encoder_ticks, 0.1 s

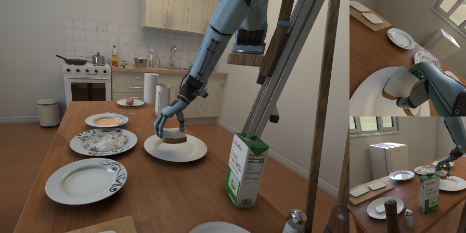R joints -94 75 -32 136 -10 -62 54, 391 308 90, -7 7 -99, 66 75 1, 73, tips 16 3 124, 21 91 125, 4 91 125, -13 88 121, -28 88 110. Torso joints 819. Camera 110 975 401, 36 -88 -31, -91 -40 8
979,2904,1688,3598,1938,1340,2664,73,16,3,124,21,91,125,4,91,125,-13,88,121,-28,88,110,819

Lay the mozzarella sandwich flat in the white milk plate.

986,2855,1673,3508,1892,1468,2684,59,15,6,124,21,90,125,4,89,125,-13,86,121,-28,87,110,820
